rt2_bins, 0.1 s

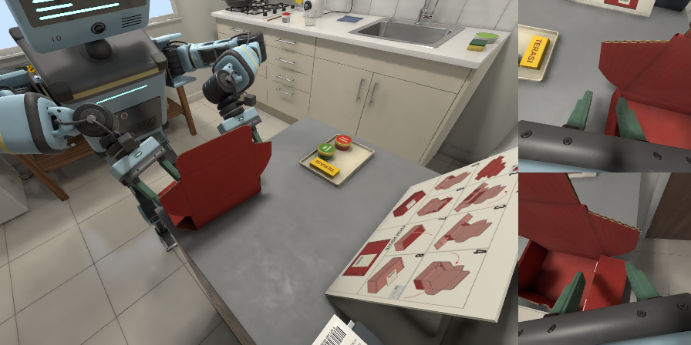R 619 -83 126, 60 23 -77, 33 -94 -2, 62. L 652 164 106, 65 -2 -76, -6 -100 -3, 37. Base. Camera 1047 -163 532, -55 46 -70, 68 73 -5

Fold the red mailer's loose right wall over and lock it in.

0 129 124 126 138 129 119 112 130 122 126 128 128 128 185 128 128 128
